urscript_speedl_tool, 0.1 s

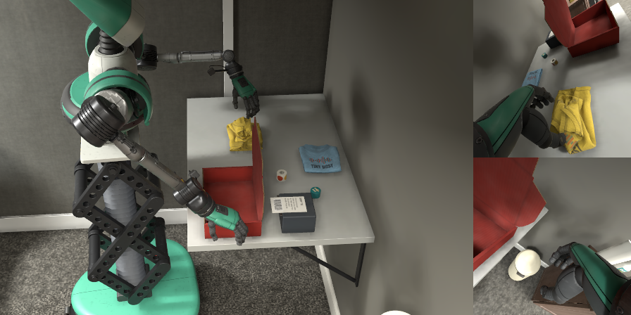R -29 1222 1213, 0 100 0, 100 0 9, 50, tips 15 14 125, 21 79 125, 4 79 125, -13 80 121, -28 82 109. L 24 1268 1957, 0 100 0, -61 0 79, 70, tips 15 -4 124, 21 -89 125, 4 -89 125, -13 -89 122, -28 -92 108. Base. Camera 1381, 0 61 79, 100 0 0

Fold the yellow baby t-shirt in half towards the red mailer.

speedl(in_tool([0.000, 0.000, 0.000, 0.00, 0.00, 0.00]), a=5) # right
rq_move(121) # right
set_thumb([0.000, 0.000, 0.000]) # right
set_index([0.000, 0.000, 0.000]) # right
set_middle([0.000, 0.000, 0.000]) # right
set_ring([0.000, 0.000, 0.000]) # right
set_little([0.000, 0.000, 0.000]) # right
speedl(in_tool([0.003, 0.003, 0.015, -0.04, 0.06, 0.64]), a=5) # left
rq_move(70) # left
set_thumb([0.000, 0.000, 0.000]) # left
set_index([0.000, 0.000, 0.000]) # left
set_middle([0.000, 0.000, 0.000]) # left
set_ring([0.000, 0.000, 0.000]) # left
set_little([0.000, 0.000, 0.000]) # left
set_base([0.000, 0.000, 0.00])
